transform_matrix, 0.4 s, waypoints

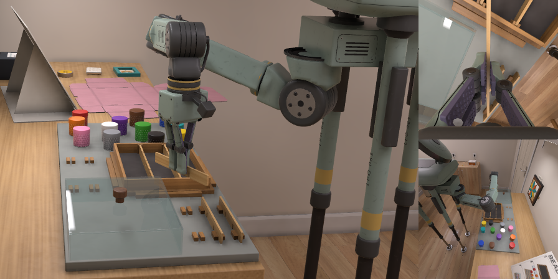R 550 169 107, -1 2 -100, -89 -45 0, 3. Base. Camera 816 1448 576, -23 -92 -30, -97 22 6
matrix: 0.451 -0.892 -0.012 0.550 -0.892 -0.451 0.022 0.169 -0.025 0.001 -1.000 0.107; gripper: 0.003
base: 0.000 0.000 0.000

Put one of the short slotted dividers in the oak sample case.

matrix: 0.864 -0.503 -0.034 0.556 -0.503 -0.864 0.015 0.045 -0.037 0.005 -0.999 0.105; gripper: 0.000
